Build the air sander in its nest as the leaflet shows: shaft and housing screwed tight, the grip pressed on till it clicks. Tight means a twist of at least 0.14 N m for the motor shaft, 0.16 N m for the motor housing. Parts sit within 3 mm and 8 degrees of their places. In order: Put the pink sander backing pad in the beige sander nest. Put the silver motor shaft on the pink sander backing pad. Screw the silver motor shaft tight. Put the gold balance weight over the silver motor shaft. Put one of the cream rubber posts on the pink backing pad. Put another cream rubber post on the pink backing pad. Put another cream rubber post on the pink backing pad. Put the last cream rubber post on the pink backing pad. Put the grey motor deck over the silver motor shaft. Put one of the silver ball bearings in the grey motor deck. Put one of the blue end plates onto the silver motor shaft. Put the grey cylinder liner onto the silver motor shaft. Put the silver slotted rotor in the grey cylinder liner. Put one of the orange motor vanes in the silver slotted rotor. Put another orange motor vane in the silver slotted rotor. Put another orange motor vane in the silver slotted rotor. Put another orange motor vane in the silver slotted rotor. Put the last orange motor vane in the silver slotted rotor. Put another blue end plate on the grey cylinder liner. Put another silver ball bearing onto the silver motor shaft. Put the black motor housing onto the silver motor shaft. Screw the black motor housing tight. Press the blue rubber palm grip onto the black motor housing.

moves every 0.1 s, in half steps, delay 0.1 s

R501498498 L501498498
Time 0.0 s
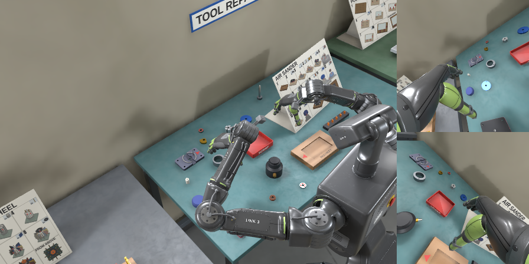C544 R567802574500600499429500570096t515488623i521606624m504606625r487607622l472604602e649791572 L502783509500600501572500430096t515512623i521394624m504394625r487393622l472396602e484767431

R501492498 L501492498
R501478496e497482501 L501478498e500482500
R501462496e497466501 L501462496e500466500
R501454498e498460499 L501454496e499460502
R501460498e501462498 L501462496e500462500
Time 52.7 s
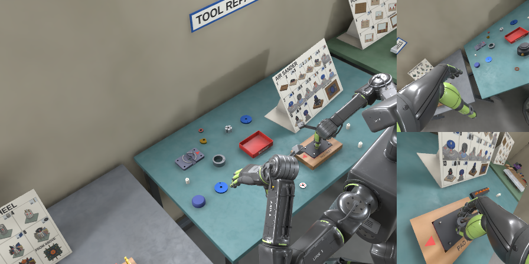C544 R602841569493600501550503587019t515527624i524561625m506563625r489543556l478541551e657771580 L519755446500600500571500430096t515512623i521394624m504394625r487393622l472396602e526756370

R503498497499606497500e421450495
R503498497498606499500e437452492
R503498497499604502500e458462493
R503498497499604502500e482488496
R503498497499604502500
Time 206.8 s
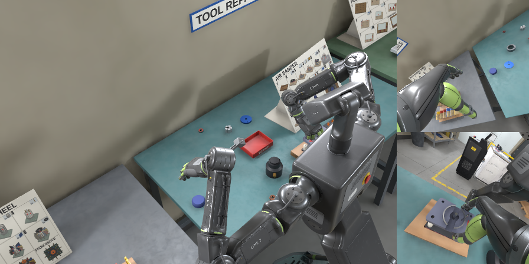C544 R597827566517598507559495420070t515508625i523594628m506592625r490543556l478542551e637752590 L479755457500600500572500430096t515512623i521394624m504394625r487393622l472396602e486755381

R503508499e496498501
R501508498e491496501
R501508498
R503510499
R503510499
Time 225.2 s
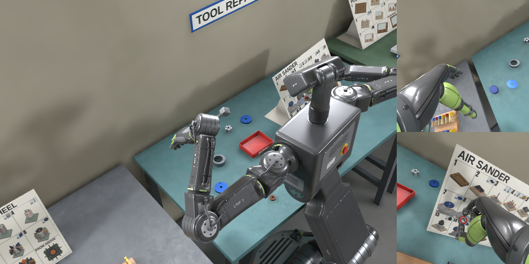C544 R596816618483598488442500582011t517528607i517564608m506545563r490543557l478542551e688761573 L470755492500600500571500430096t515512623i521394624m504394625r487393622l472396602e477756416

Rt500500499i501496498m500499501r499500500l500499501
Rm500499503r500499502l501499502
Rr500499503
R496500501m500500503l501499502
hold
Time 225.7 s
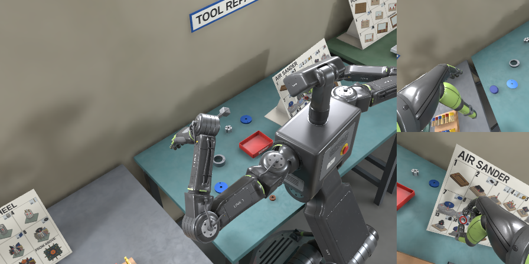C544 R596816618483598488442500582012t517527606i518564608m506544566r490542559l479541553e688761573 L471755492500600500571500430096t515512623i521394624m504394625r487393622l472396602e477756416

hold
hold
B497502500
B488509500
B477518501
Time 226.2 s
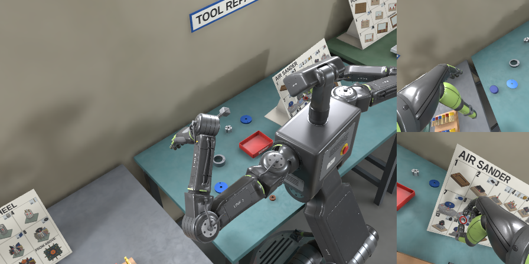C544 R596817617483598488442500582012t517527606i518564608m506544567r490542560l479540554e688761571 L471755491500600500571500430096t515512623i521394624m504394625r487393622l472396602e477756414

B467526502
B458531502
B453535501
B452536501
B454535502
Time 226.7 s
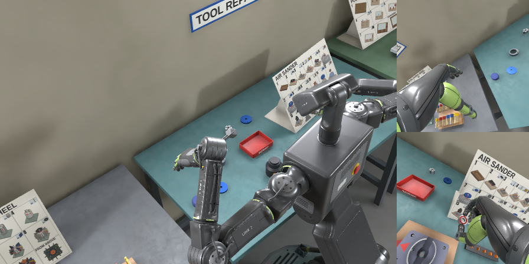C544 R600816588483598488442499581012t517527606i518564608m506544567r490542560l479540554e692761543 L475755460500600501572501430096t515512623i521394624m504394625r487393622l472396602e482756385

B458532502
B466526501
B476518501
B487510501
R500504513498498499500
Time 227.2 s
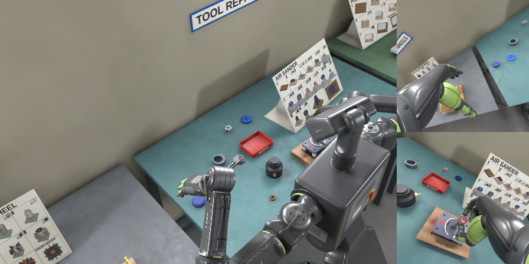C544 R602816567483598489441499581012t517527606i518564608m506544567r490542560l479540554e694761526 L478755439500600501572501431096t515512623i521394624m504394625r487393622l472396602e484755367

hold
hold
hold
hold
hold
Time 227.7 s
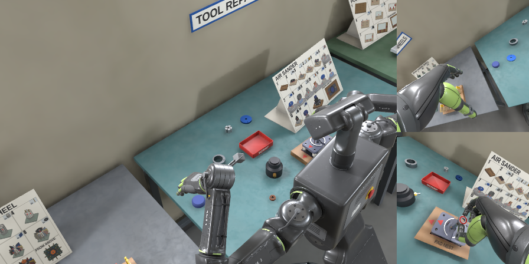C544 R602817569483598488441500581012t517527606i518564608m506544567r490542560l479540554e694761524 L478755441500600500572500431096t515512623i521394624m504394625r487393622l472396602e485756365

R499498497
hold
hold
hold
hold
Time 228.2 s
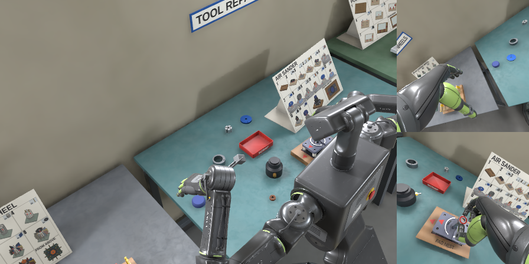C544 R602817568483598488441500581012t517527606i518564608m506544567r490542560l479540554e694761524 L478755440500600500572500431096t515512623i521394624m504394625r487393622l472396602e485756365

R494498500
R487498500e493508514
R478498503e489518524
R469496504e484526533
R461494503e478522543
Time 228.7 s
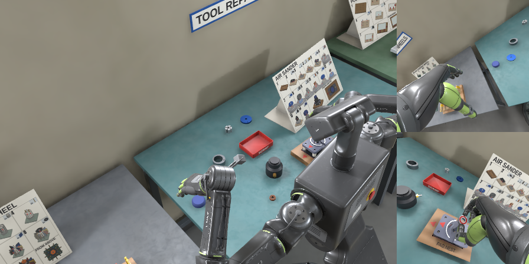C544 R598816569483598488441500580012t517527606i518564608m506544567r490542560l479540554e693763527 L478755440500600500572500431096t515512623i521394624m504394625r487393622l472396602e485756365

R454492505500502500500e473518552
R449490505e469516557
R447484507e464510559
R449480507e463504557
R450476510e462494554
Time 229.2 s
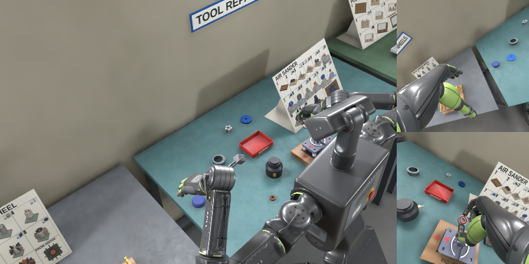C544 R584813570484598488441500581012t517527606i518564608m506544567r490542560l479540554e683768545 L478755440500600500572500431096t515512623i521394624m504394625r487393622l472396602e485756365

R455472512500502500500e459488549
R461470514500504500500e462482542
R467468516501506503500e466474535
R474466518501508503500e474472527
R483468517500508500500
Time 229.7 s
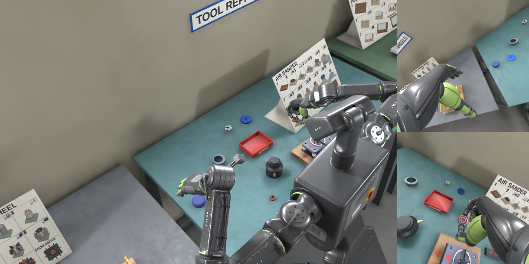C544 R574805575483598489445500583012t517527606i518564608m506544567r490542560l479540554e673762556 L478755440500600500572500431096t515512623i521394624m504394625r487393622l472396602e485756365

R489468519500508500500
R491470518500508500500
R495474515500508500500e488482509
R498480512500506500500e493484502
R500486506500504500500e497484501 Le503498497
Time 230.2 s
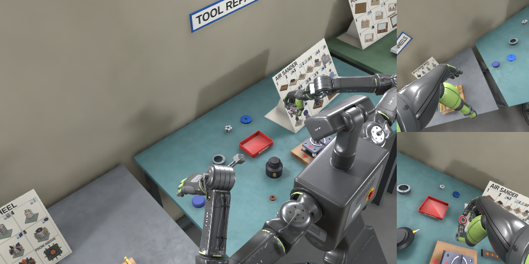C544 R572798579482598490451500587012t517527606i518564608m506544567r490542560l479540554e670757559 L478755440500600500572500431096t515512623i521394624m504394625r487393622l472396602e485755365

R501494503e498492499
Re501498498
hold
hold
hold
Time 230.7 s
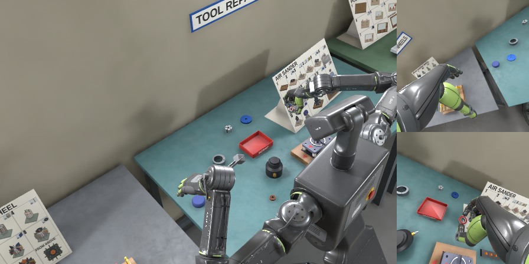C544 R572798580482598490452500588012t517527606i518564608m506544567r490542560l479540554e670756559 L478755440500600500572500431096t515512623i521394624m504394625r487393622l472396602e485755365

hold
hold
R501496498
hold
R503498499i500497499m500499501r500500501l500500501
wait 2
R513502494
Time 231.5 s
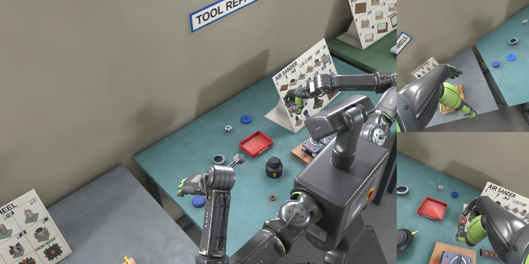C544 R572798580482598490452500588011t517527606i518564608m506543568r490542560l478540555e670756558 L478755440500600500572500431096t515512623i521394624m504394625r487393622l472396602e485755365

R528506487500498500500
R547510481500496500500
R563516478500494500500e549586445
R575528474500492500500e560582421
R583540470500492500500e558576402
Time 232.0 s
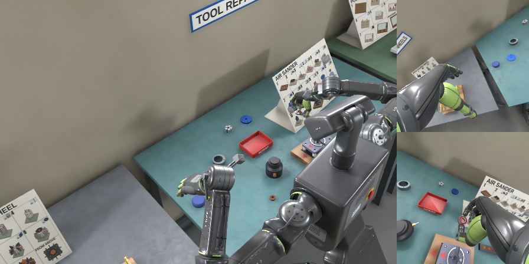C544 R583801576482598489449500586011t517527606i518564608m506543568r490542561l478540555e681775546 L478755440500600500572500431096t515512623i521394624m504394625r487393622l472396602e485756365

R578548471500492500500t500502499m500501499r500500499l500500499e551574391
R568558475501492498500i501496499e537562394
R549562481501492498500m500501498e524542413
R532562488498494499500r500500499l501500499e517524434
R515550495498496499500e513500464
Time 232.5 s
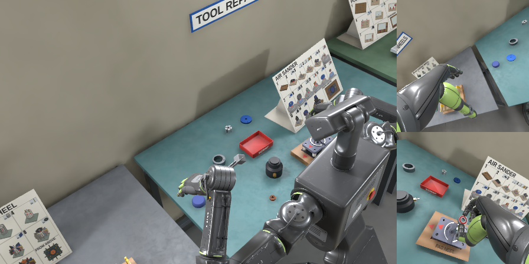C544 R601816569483598489442499582011t518528606i518564608m506545567r490542560l478540554e690789521 L478755440500600500572500431096t515512623i521394624m504394625r487393622l472396602e485756365

R504536499e511480487
R499520502e509482499
hold
hold
hold
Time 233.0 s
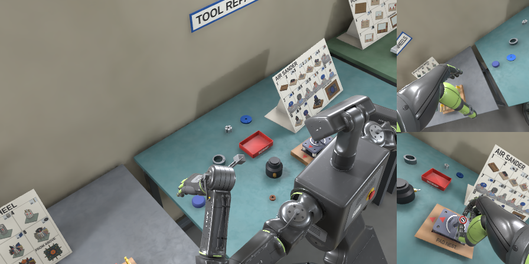C544 R602823569483598488442500581011t518528606i518564608m506545566r490541559l479540553e692786519 L478755440500600500572500431096t515512623i521394624m504394625r487393622l472396602e485756365

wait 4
R497500503
R496502505e501488509
R497504503e504482508
R499506502e504480506
R499506502
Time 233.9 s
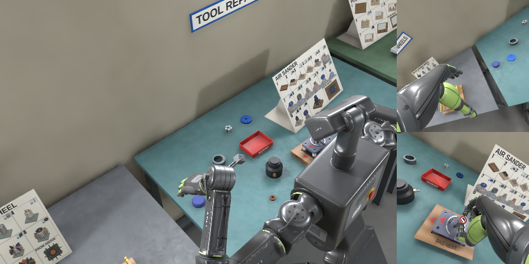C544 R602823569483598488442500581011t518528606i518564608m506545566r490541559l479540553e692784521 L478755440500600500572500431096t515512623i521394624m504394625r487393622l472396602e485756365

R500506500
R500506500
R500508500e502490501
R499510502e502484505
R499496502r500501499e497504501
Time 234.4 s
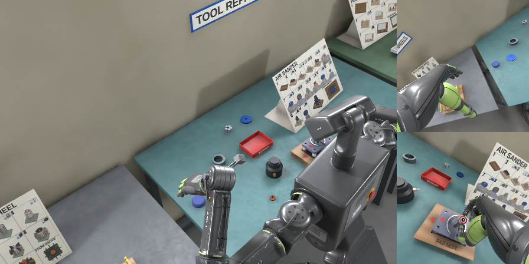C544 R602825569483598488442500581011t518528606i518564608m506545566r490541559l479540553e693781521 L478755440500600500572500431096t515512623i521394624m504394625r487393622l472396602e485756365

hold
hold
hold
hold
hold
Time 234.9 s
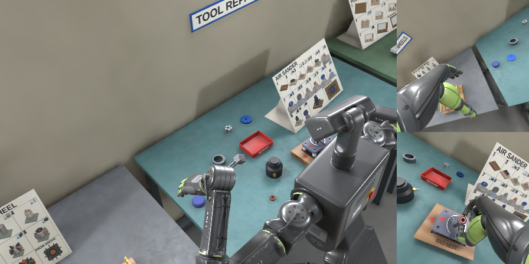C544 R602825569483598488442500581011t518528607i518564608m506545566r490542558l479540553e692783521 L478755440500600500572500431096t515512623i521394624m504394625r487393622l472396602e485756365

R500496500
R500494500
R499492502
R497492501
R500492500
R500492500499498502500
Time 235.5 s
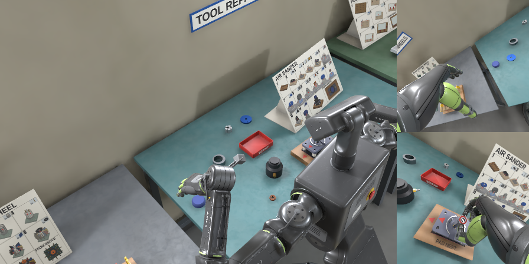C544 R602824569483598488442500581011t518528607i518564608m506545566r490542558l479540553e692782521 L478755440500600500572500431096t515512623i521394624m504394625r487393622l472396602e485756365

hold
R500498500498500499500
hold
hold
hold
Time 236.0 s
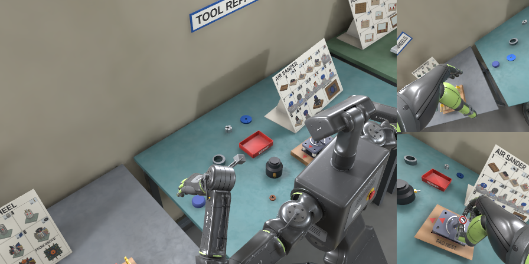C544 R602823569483598487441501581011t518528607i518564608m506545566r490542558l479540553e692782521 L478755440500600500572500431096t515512623i521394624m504394625r487393622l472396602e485756365

R500500500
R500502500498500499500
R500506500
R500506500
R500506500
R500506500
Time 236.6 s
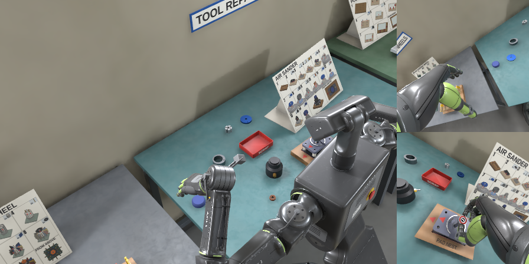C544 R602824569483598486441502581011t518528607i518564608m506545566r490542558l479540553e692782521 L478755440500600500572500431096t515512623i521394624m504394625r487393622l472396602e485756365

R499506502
R499508502
R500508500
R500510500
R498510499
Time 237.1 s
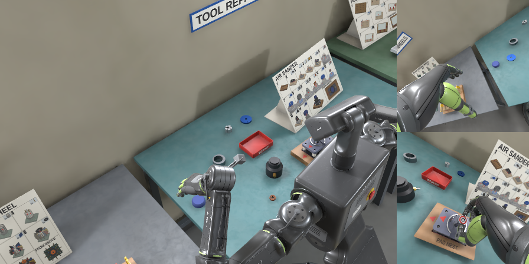C544 R602826569483598486441501581011t518528607i518564608m506545566r490542558l479540553e692782521 L478755440500600500572500431096t515512623i521394624m504394625r487393622l472396602e485756365

R499510502e501490504
R499510502e502486505
R500510500e501488504
R500512500
R499510502
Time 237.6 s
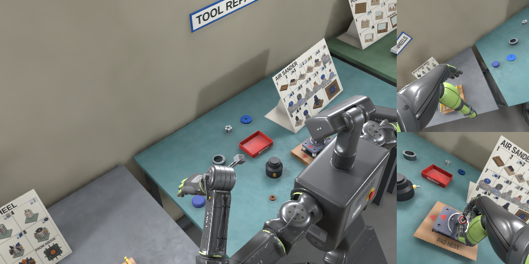C544 R602830569483598486441501581011t518528607i518564608m506545566r490542558l479540553e693779522 L478755440500600500572500431096t515512623i521394624m504394625r487393622l472396602e485756365

R500510500
R500510500e500486506
R498510499
R497510501
R499510502
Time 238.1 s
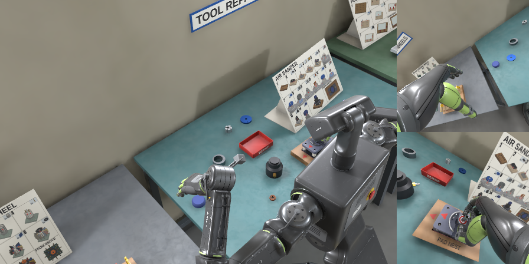C544 R602833569483598486441502581011t518528607i518564608m506545566r490542558l479540553e693777523 L478755440500600500572500431096t515512623i521394624m504394625r487393622l472396602e485756365

R500510500e500488506
R500512500
R499510502
R499510502
R500510500e497492508
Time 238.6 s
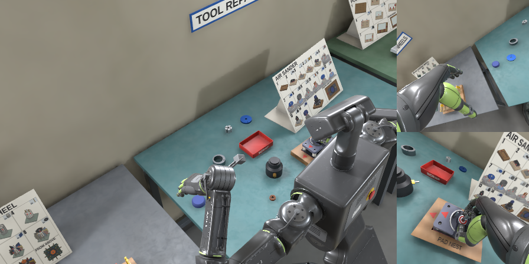C544 R602836569483598486441502581011t518528607i518564608m506545566r490542558l479540553e693776524 L478755440500600500572500431096t515512623i521394624m504394625r487393622l472396602e485756365

R500510500e499488508
R499510502
R499512502
R499510502i500496498
Rl500501500
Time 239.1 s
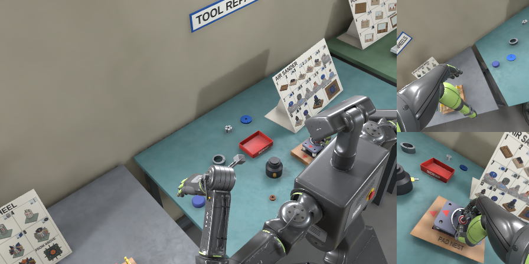C544 R602839569483598486441502581011t518528607i518564608m506545566r490542558l479540553e692774526 L478755440500600500572500431096t515512623i521394624m504394625r487393622l472396602e485756365

R499500502t500503499i501495498m500500499l500501499
Rt500503498i501495498m500500498r500500499
hold
Rr500500499l500500499
Rt499503498m500500499
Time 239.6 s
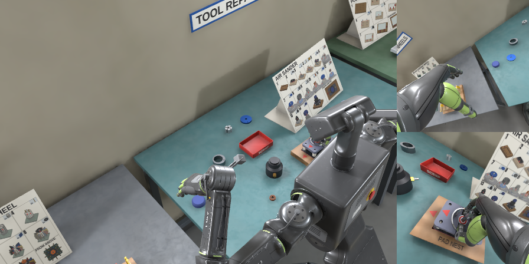C544 R602839569483598486441501581011t518528607i518564608m506545564r490542558l478541552e692774526 L478755440500600500572500431096t515512623i521394624m504394625r487393622l472396602e485756365

hold
Rt499502499i500496498
Rt500501499i500498499
Rt500499500i500501500e499486508
Rt500497501i500503500m500500501
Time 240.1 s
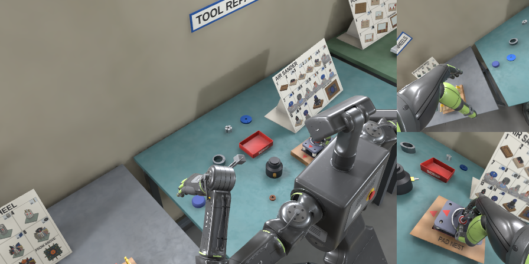C544 R602839569483598486441501581012t518527607i518564608m506545564r490542557l478541552e692773527 L478755440500600500572500431096t515512623i521394624m504394625r487393622l472396602e485756365

Rt500495500i500505500e499486508
Rt499493501i499508499m500498503r500498502l500500502
Rt499495499i499507499m500498505r500499504l501497503
R500498500t499498499m500498507l501498505
Ri499500500m500501510r500500502l500500503
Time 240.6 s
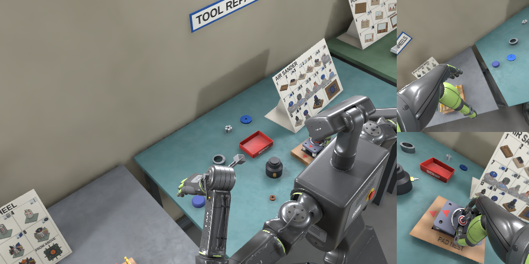C544 R602839569483598486441501581022t517520607i517573607m506542569r490541561l479539555e692771528 L478755440500600500572500431096t515512623i521394624m504394625r487393622l472396602e484756365

Rt500502499i500499500m500502507r500499505l500500505
R500488500t500504499i501497499m500501501r500499503l500500502
R500472500m500500497r499500500l501500499
R498448499501500498500i500498500r500500497
R496426499t499499501i499501501m500500501r500500502l500500502e506496489
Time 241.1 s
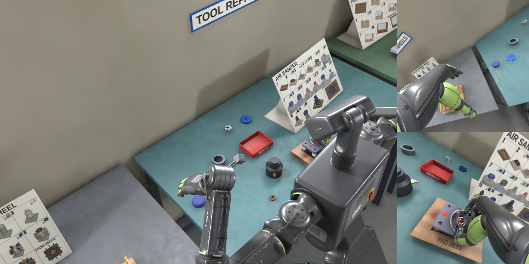C544 R602833569483598486441501581018t517524606i517570607m506543573r490540562l479539557e693770526 L478755440500600500572500431096t515512623i521394624m504394625r487393622l472396602e484756365

R494408500501498498500r500500502l500500502e502498494
R487398500501496498500t500499501r500500502e500498506
R481398500501496496500r500500502l500500501e491496526
R474402501501498496500e479494546
R464412504501498496500r500500501e472488562
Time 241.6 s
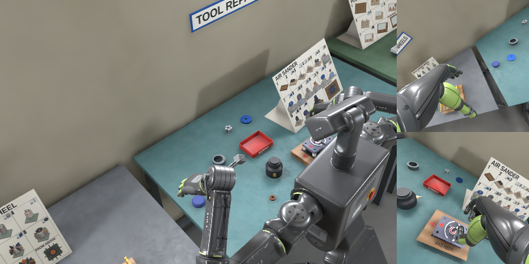C544 R598807569486598487440502580020t517523607i517572608m506543575r490540566l478539560e691769531 L478755440500600500572500431096t515512623i521394624m504394625r487393622l472396602e485756365

R457424506503498497500
R449438512
R440450515501498498500
R433466523501498496500
R428482530503498497500
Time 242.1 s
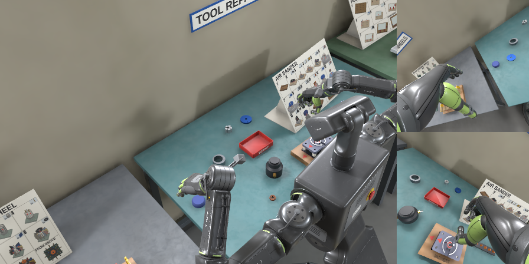C544 R584791573489599489438502579020t517523607i517572608m506543575r490540566l478539560e678762551 L478755440500600500572500431096t515512623i521394624m504394625r487393622l472396602e484756365

R423500538503498497500
R418516545503498497500
R416530551505498498500
R420540557505498498500e424484545
R428548559505496498500e425484537
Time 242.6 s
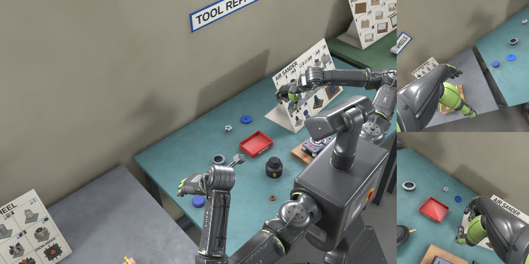C544 R564796584492599491437502577020t517523607i517572608m506543575r490540566l478539560e662757564 L478755440500600500572500431096t515512623i521394624m504394625r487393622l472396602e484756365

R434552561505496498500e429494532
R437556563505498498500
R441560564505498498500
R447564566505498498500
R451566567507498498500
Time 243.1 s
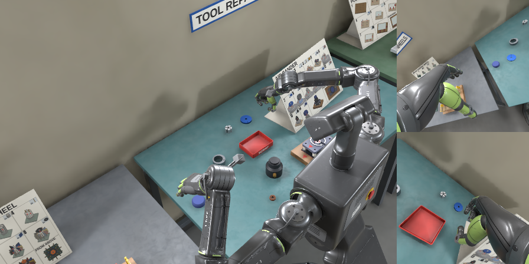C544 R545811601496600494435502576020t517523607i517572608m506543575r490540566l478539560e642756573 L478755441500600500572500431096t515512623i521394624m504394625r487393622l472396602e485756365

R455566567507498498500
R457568567505498498500
R461570569505498498500
R465572568505498498500
R472570562505498498500
